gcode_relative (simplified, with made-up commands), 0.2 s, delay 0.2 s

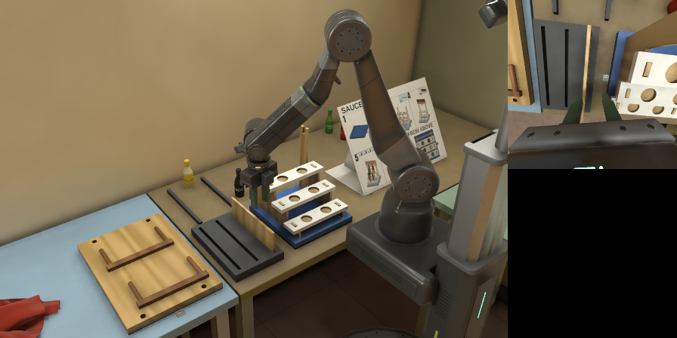R 361 296 970, 0 0 -100, 19 -98 0, 36. Base. Camera -660 986 1844, 71 -47 -53, -56 -83 -3

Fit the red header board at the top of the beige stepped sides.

G91 G1 X0.1 Y3.8 Z-4.9 A0.3 B0.1 C-2.4 S36.0
